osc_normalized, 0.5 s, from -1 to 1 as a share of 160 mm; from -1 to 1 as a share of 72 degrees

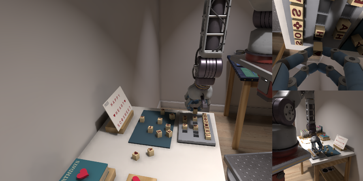R 540 107 71, -2 -50 -87, 100 -6 0, 13, tips 18 -14 146, 18 15 146, -18 5 143, -18 -7 144. Base. Camera 800 862 491, 0 -92 -40, -100 3 -6

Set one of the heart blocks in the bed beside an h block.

[-0.004, 0.000, -0.050, 0.001, 0.014, -0.062, 1.00, 0.000, 0.000, 0.000, 0.006, 0.000, 0.002, 0.000, 0.000, 0.000, 0.000, 0.000, 0.000, 0.000, 0.000, 0.000]
